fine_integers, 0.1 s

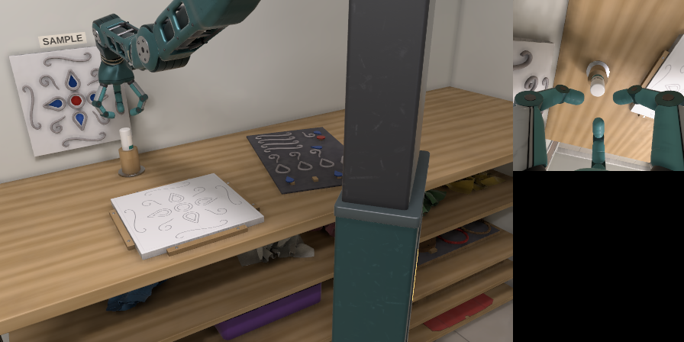R 619 -335 170, 0 0 -100, -66 75 0, 47, tips 0 -32 136, 28 16 137, -28 16 137. Base. Camera -183 663 538, 35 -84 -41, -93 -37 -4
61857,-33527,16978,-11000,29422,-23,4681,0,-3154,13627,2753,1590,13657,-2753,1589,13657,0,0,0

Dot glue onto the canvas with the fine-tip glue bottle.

61863,-33539,15179,-11001,29421,-21,4743,0,-3174,13667,2758,1592,13589,-2757,1592,13588,-36,0,-1
